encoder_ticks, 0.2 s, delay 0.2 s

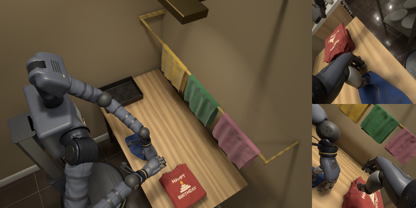R joints -39 37 7 126 24 -18 9, 397 -295 1002, 49 11 -87, 84 19 50, 44, tips 15 17 124, 21 76 125, 4 76 125, -13 76 122, -28 79 110. L joints 43 -8 -85 54 60 -47 -33, 402 -178 828, 0 14 -99, 2 99 14, 31, tips 15 -24 124, 21 -70 125, 4 -70 125, -13 -71 122, -28 -73 109. Torso joints 880. Base. Camera 99 -693 2248, 33 49 -81, 86 -50 4
1600,2466,2132,3484,2323,1844,2155,44,15,17,124,21,76,125,4,76,125,-13,76,122,-28,79,110,2532,1961,1084,2662,2733,1517,1674,31,15,-24,124,21,-70,125,4,-70,125,-13,-71,122,-28,-73,109,880,0,0,2048

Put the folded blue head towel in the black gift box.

1600,2466,2132,3485,2323,1843,2155,44,15,17,124,21,75,125,4,76,125,-13,76,122,-28,79,110,2534,1943,1086,2646,2731,1514,1675,40,15,-19,124,21,-74,125,4,-74,125,-13,-74,122,-28,-76,109,880,0,0,2048
